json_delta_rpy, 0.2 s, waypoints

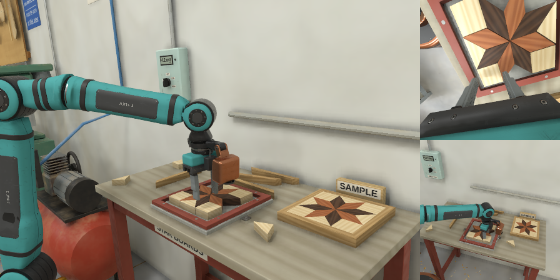R 624 -246 928, 0 0 -100, 94 34 0, 54. Camera 397 -1138 1291, 26 94 -22, 96 -28 -7

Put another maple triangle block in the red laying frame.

{"arm": {"position": {"x": 37.3, "y": -52.9, "z": 1.5}, "rotation": {"roll": -0.4, "pitch": -0.1, "yaw": -6.0}}}
